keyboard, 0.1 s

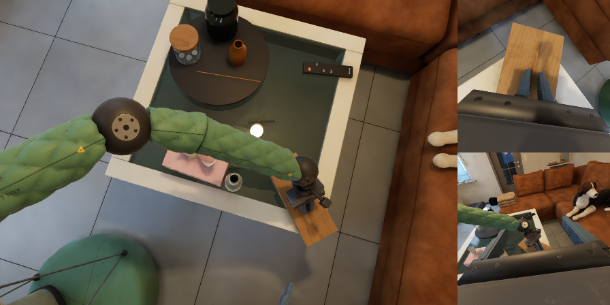R 180 617 -188, 41 19 89, 91 -8 -40, 110. L 264 981 -11, 25 81 -53, -90 0 -43, 15. Camera 1481, 0 98 18, 100 0 0

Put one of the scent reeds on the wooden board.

L> a3 r10 w7 q1
